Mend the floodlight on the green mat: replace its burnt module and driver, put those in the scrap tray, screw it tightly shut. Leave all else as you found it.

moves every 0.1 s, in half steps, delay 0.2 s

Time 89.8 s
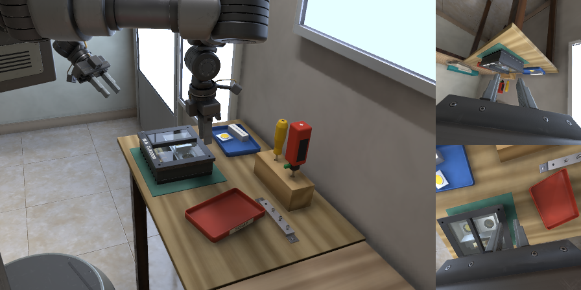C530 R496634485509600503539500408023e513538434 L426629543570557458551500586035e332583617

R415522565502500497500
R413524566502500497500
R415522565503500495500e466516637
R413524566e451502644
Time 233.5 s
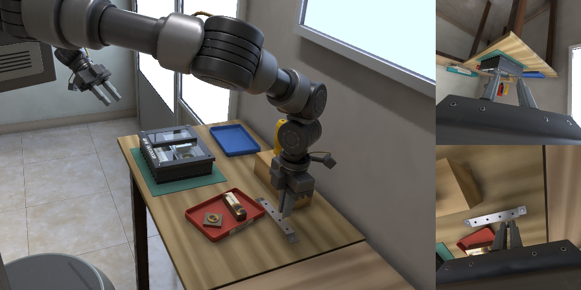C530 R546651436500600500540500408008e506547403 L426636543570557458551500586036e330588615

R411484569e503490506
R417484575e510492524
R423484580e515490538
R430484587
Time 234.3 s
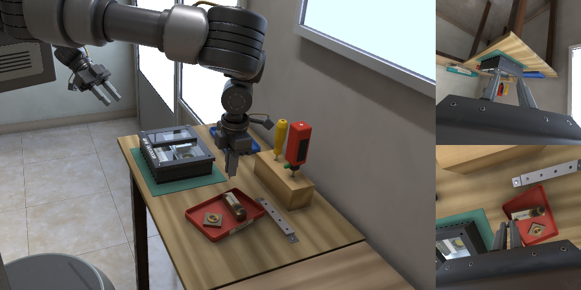C530 R515644467500600500540500408008e510545417 L426636543570557458551500586036e330588615

R460484583
R471488564e507492568
R481494547
R492496523 L500500500
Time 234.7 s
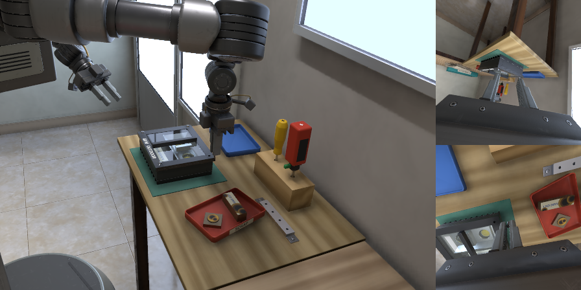C530 R506641485500600500540500408008e513544433 L426636543570557458551500586036e330589615

hold
R500500500
hold
hold
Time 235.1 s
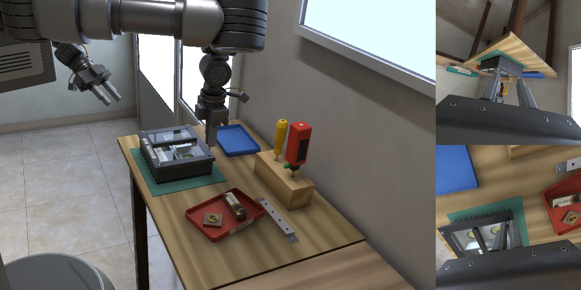C530 R504640490500600500540500408008e513544436 L426636543570557458551500586036e330589615

hold
hold
hold
hold
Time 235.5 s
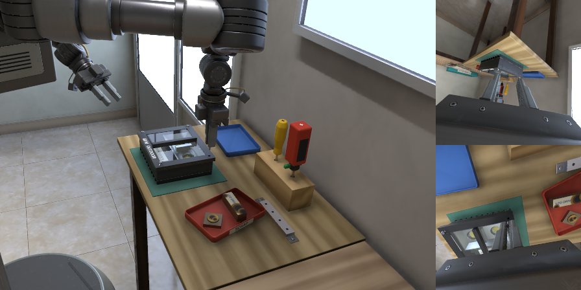C530 R504640490500600500540500408008e513544436 L426636543570557458551500586036e330589615

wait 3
R500508500504502497500
R498514499506502494500
R499518497507500492500
R500518500506500494500
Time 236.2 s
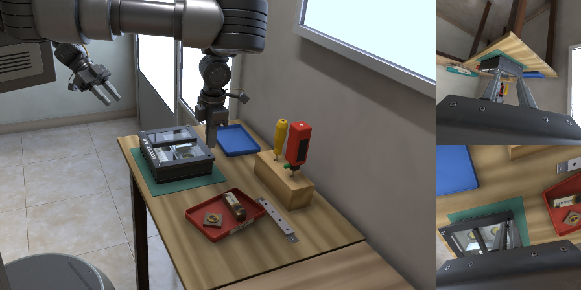C530 R504642490502600503539502408008e513545435 L426636543570557458551500586036e330589615

R500520500503500495500
R498516499
R500508500
hold
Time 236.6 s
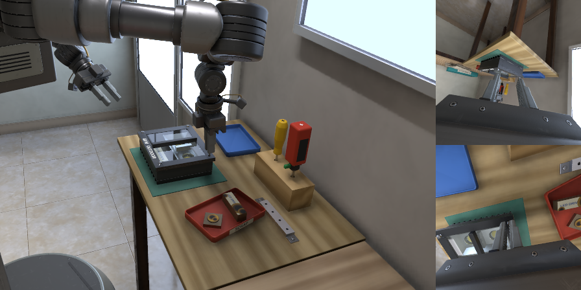C530 R504646489505600504539502408008e513548434 L426636543570557458551500586036e330589615

R500500500
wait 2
R500508500
R500514500
R500512500
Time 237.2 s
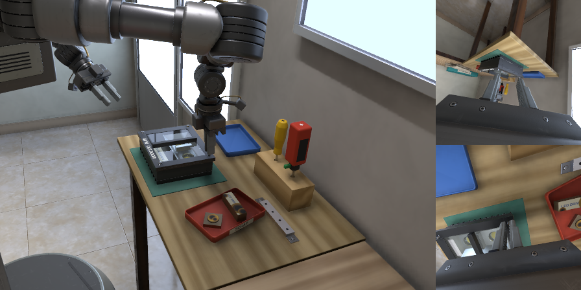C530 R504646489505600505539502408008e513548434 L426636543570557458551500586036e330589615

hold
hold
hold
R500500500500500500512
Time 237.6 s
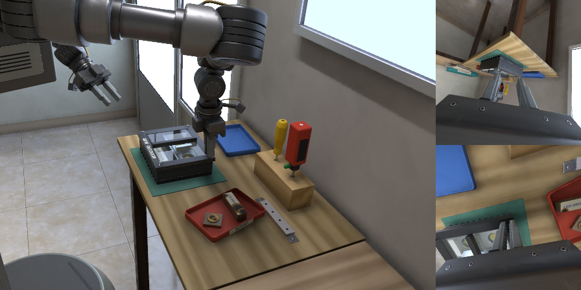C530 R504648489505600504539502408008e513549435 L426636543570557458551500586036e330589615

hold
hold
hold
hold
hold
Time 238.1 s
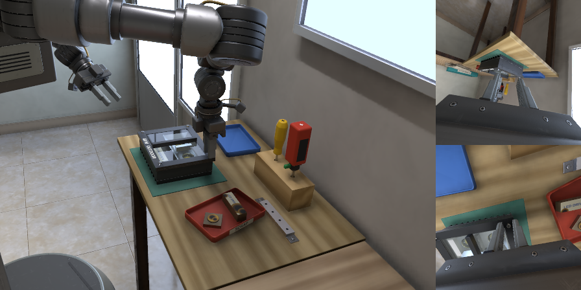C530 R504648489505600504539502408020e513549435 L426636543570557458551500586036e330589615

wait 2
R500496500e500494500 L500496500e500494500
R500486500e500484500 L500486500e500484500
R500470500e500470500 L500472500e500472500
R498456499e500458500 L498458499e500460500
R498446499e501450498 L498446499e501450503
R500448500e501450498 L500446500e501450503
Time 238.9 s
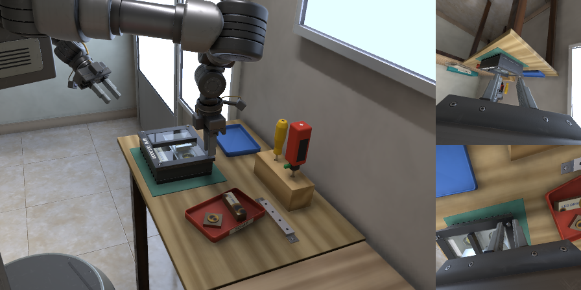C530 R504644489505600504539502408020e513544435 L426632543570557458551500586036e330583615

R500452500e500454500 L500452500e502454501
R500456500e500456500 L502456501e500456500
R500456500e500456500 L500456500e500456500
R500458500e500458500 L500458500e500458500
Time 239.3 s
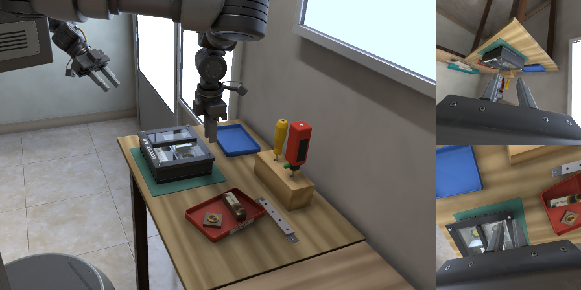C530 R504633489505600504539502408020e513534435 L426622543570557458551500586036e330573615

R500458500e500458500 L500458500e500458500
R500458500e500458500 L500458500e500456500
R500456500e500456500 L500456500e500456500
R498460499e500458500 L500460500e498458499
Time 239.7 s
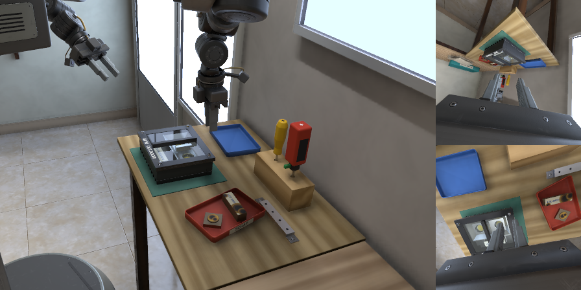C530 R504623489505600504539502408020e513525435 L426612543570557458551500586036e330565615

R498468499e499462502 L500468500e497462496
R500484500 L500484500
hold
hold
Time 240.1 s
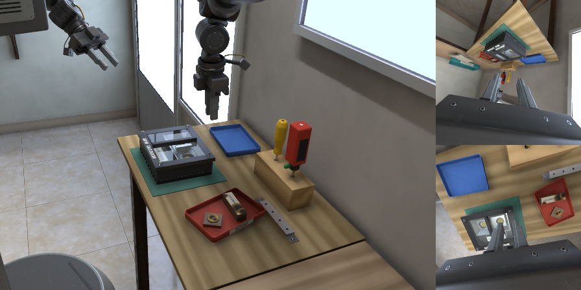C530 R504617489505600504539502408020e513518435 L426605543570557458551500586036e330557615

L500498500
hold
R498498499
R502498497500504500540 L506500497501498498540
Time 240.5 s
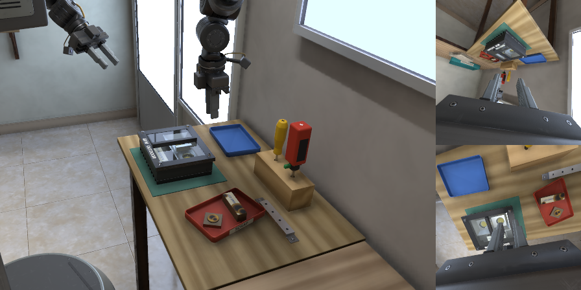C530 R504617490505600504539502408020e513518435 L426606543570557458551500586036e330558615

R513496493500512500540 L528506491499494497540
R526492490501522503540 L555512483497490494540
R541490484501530503540 L583518475496486491540
R549488479501538503500 L597524470495482488540
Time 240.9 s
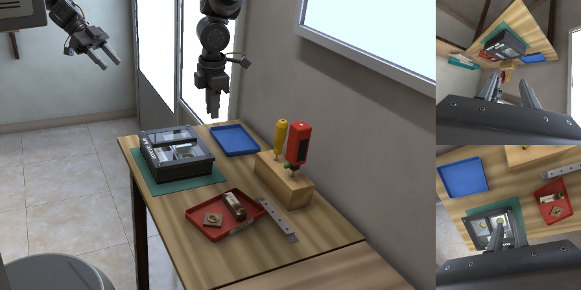C530 R505616489505600504534502406035e513518433 L430606542572556459549500587062e334561612

R549488477500540500500 L605524469495480488526e567564439
R549486477500540500500 L602524470495480488500e566558436
R549486479501540503500 L593520474495480488500e560550435
R549486479501540503500 L577518477497484489500
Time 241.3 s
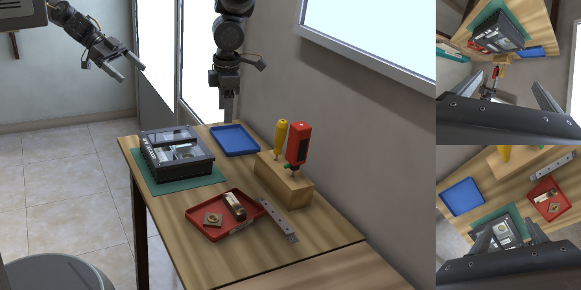C530 R515614485505600503509503400068e512516428 L450611536581549467538500592109e347574601

R549486477499540502500 L560512483498488492500
R549486477500542500500 L541508489498492495500
R549486479502542501500
R549486479502540501500 L503500499
